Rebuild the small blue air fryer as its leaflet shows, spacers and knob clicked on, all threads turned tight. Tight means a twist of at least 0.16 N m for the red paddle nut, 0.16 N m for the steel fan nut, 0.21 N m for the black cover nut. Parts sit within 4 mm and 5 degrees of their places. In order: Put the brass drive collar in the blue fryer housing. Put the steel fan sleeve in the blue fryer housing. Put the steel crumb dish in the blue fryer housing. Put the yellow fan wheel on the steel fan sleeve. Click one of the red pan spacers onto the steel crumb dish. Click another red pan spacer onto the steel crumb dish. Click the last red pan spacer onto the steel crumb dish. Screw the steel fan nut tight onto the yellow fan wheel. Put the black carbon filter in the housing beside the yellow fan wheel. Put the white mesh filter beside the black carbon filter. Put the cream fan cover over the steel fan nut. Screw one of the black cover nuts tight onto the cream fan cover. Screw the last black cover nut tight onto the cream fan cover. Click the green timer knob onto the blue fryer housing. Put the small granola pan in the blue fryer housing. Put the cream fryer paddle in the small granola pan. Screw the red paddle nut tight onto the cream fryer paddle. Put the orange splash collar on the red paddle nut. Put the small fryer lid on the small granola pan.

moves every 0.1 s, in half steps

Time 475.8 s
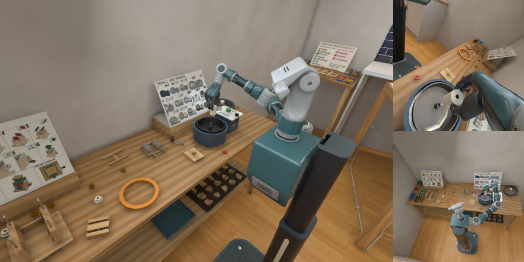C534 R535646533502600499446500416028t515525624i524568625m506566625r490543556l478542551e607618510

hold
hold
hold
hold
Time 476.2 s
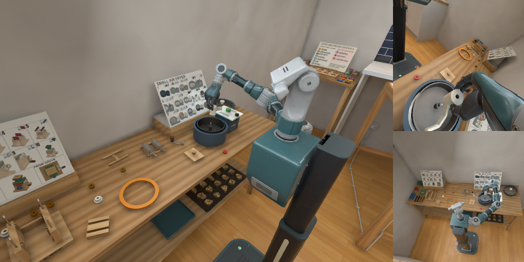C534 R535646533502600499446500416028t515525624i524568625m506566625r490543556l478542551e607618510

hold
R498518496t501521494i498487496m500492497
R497538497497500499500
R496558500497498499500
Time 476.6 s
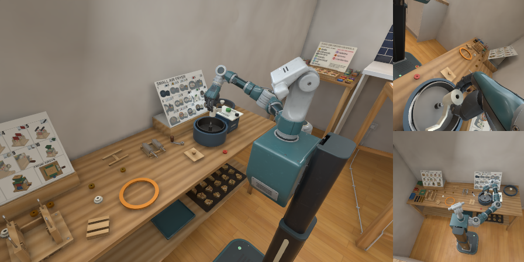C534 R535650533502600498446500416028t515525624i524568625m507566625r490543556l478542551e607620510

R494566500497498499500
R496566500
R499558498
R500544496
